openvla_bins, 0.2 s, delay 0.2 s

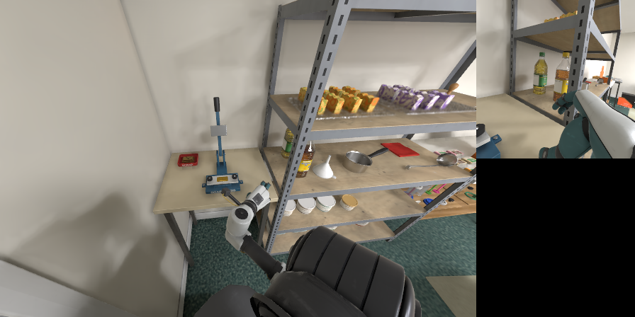R 82 147 724, 4 9 100, 78 -62 3, 69, tips 15 5 124, 24 89 126, 7 89 125, -10 40 66, -22 39 60. Base. Head -44 38. Camera 658, 1 -78 -62

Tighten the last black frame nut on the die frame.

done
